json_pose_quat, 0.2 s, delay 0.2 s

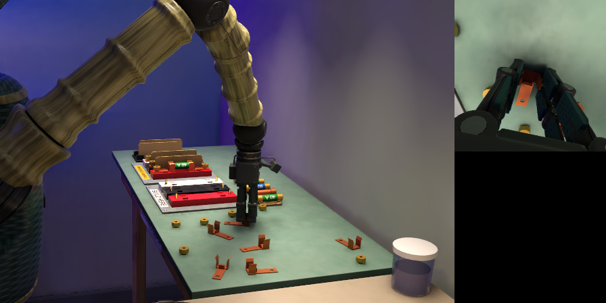R 722 -10 35, 1 -1 -100, -53 -85 0, 30. Base. Camera -19 -1398 621, 42 87 -26, 90 -43 3
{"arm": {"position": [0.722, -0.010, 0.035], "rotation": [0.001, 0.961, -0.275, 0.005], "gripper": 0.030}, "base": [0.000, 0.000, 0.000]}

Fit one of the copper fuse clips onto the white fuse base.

{"arm": {"position": [0.722, -0.008, 0.049], "rotation": [0.001, 0.962, -0.273, 0.005], "gripper": 0.027}}
